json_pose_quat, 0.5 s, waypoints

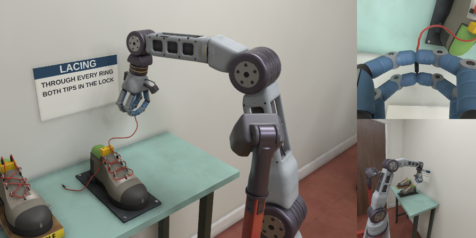R 820 214 211, 14 11 -98, -35 94 6, 0, tips 18 -7 130, 18 6 130, -18 7 132, -18 -7 132. Base. Camera -189 696 697, 76 -51 -41, -55 -84 2
{"arm": {"position": [0.820, 0.214, 0.211], "rotation": [0.077, -0.173, 0.981, 0.044], "gripper": 0.000, "thumb": [0.018, -0.007, 0.130], "index": [0.018, 0.006, 0.130], "middle": [-0.018, 0.007, 0.132], "ring": [-0.018, -0.007, 0.132]}, "base": [0.000, 0.000, 0.000]}

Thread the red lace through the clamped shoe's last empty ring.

{"arm": {"position": [0.800, 0.203, 0.081], "rotation": [-0.013, -0.089, 0.996, 0.012], "thumb": [0.018, -0.005, 0.128], "index": [0.018, 0.003, 0.129], "middle": [-0.018, 0.001, 0.128], "ring": [-0.018, 0.000, 0.128]}}
